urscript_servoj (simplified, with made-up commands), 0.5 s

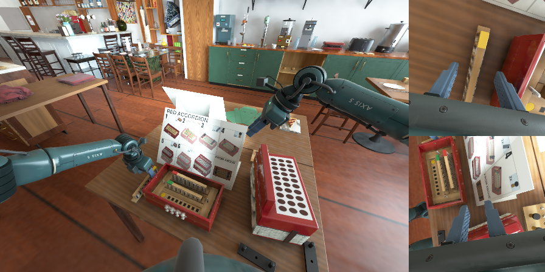R joints 82 55 -71 99 -83 75 -19, 518 -195 329, 23 44 -87, 88 -47 -1, 26. L joints 76 34 -103 69 -96 57 12, 572 225 70, 16 -7 -98, -44 -90 0, 60. Torso joints 449. Base. Head -4 38. Camera 115 -6 630, 78 -6 -62, -7 -100 0
right: servoj([1.4239, 0.9606, -1.2342, 1.7288, -1.4451, 1.3027, -0.3362])
right: rq_move(195)
left: servoj([1.3271, 0.6020, -1.7978, 1.2092, -1.6834, 0.9905, 0.2138])
left: rq_move(117)
set_torso([0.449])
set_base([0.000, 0.000, 0.0000])
set_head([-0.0734, 0.6660])

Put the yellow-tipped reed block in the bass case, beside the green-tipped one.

left: servoj([1.2911, 0.5798, -1.7992, 1.1637, -1.6889, 0.9591, 0.2035])
left: rq_move(177)
set_base([0.000, 0.000, 0.0002])
